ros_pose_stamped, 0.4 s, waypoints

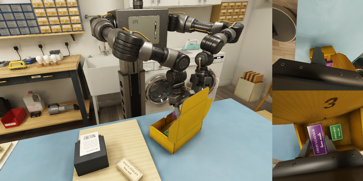R 535 -14 854, 27 6 -96, 21 -98 0, 44. L 478 141 893, 13 -19 -97, 98 -13 15, 0. Base. Camera 963 -462 1304, -81 37 -45, 44 90 -5
right_pose: {position: {x: 0.5347, y: -0.0142, z: 0.8542}, orientation: {x: -0.984, y: -0.106, z: -0.141, w: 0.013}}
right_gripper: {position: 0.0441}
left_pose: {position: {x: 0.4776, y: 0.1415, z: 0.8928}, orientation: {x: 0.750, y: 0.651, z: -0.013, w: 0.113}}
left_gripper: {position: 0.0000}
base: {forward: 0.0000, left: 0.0000, turn_left: 0.000}

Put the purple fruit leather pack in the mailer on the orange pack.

right_pose: {position: {x: 0.5347, y: -0.0142, z: 0.8042}, orientation: {x: -0.985, y: -0.100, z: -0.139, w: 0.013}}
right_gripper: {position: 0.0416}
left_pose: {position: {x: 0.4782, y: 0.1412, z: 0.8930}, orientation: {x: 0.750, y: 0.652, z: -0.014, w: 0.114}}
base: {forward: 0.0000, left: 0.0000, turn_left: -0.001}
